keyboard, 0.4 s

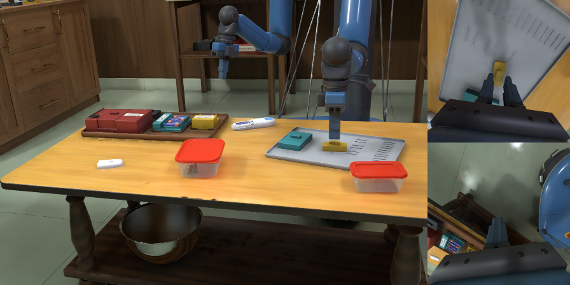R 9 400 1754, -16 98 -13, 86 21 47, 0. L 302 450 1193, 0 100 0, -26 0 -97, 24. Base. Camera 505, -2 36 93, 100 6 0

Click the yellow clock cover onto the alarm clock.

L> f17
